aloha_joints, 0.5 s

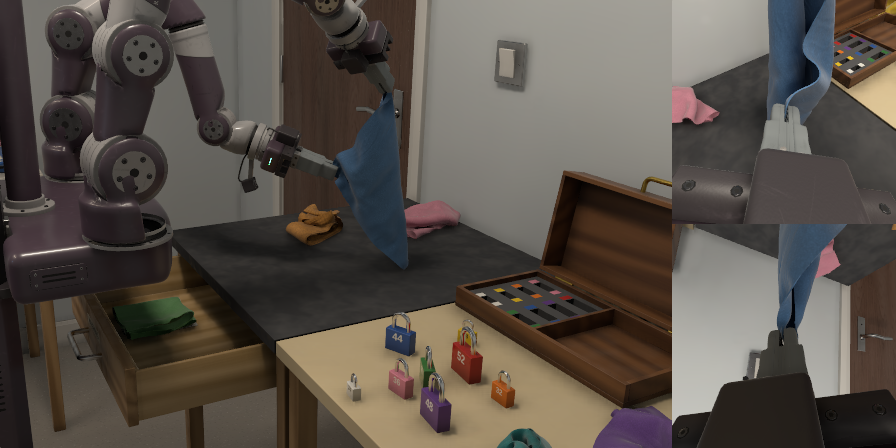R joints -2 8 -8 113 30 25 122, 533 -125 1181, 68 23 -69, -52 82 -23, 3. L joints -31 6 38 119 0 -54 -16, 467 -51 1013, 81 -48 -34, -57 -78 -26, 2. Torso joints 671. Base. Camera -171 -1282 1363, 45 84 -31, 89 -46 2
[-0.533, 0.112, 0.669, 2.082, -0.001, -0.943, -0.280, 0.02, -0.037, 0.144, -0.144, 1.973, 0.517, 0.437, 2.133, 0.03, 0.671, 0.000, 0.000, 0.000]

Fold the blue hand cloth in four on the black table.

[-0.478, -0.017, 0.602, 2.193, -0.008, -0.771, -0.423, 0.00, 0.007, 0.091, -0.114, 2.054, 0.774, 0.422, 2.192, 0.06, 0.671, 0.000, 0.000, 0.000]
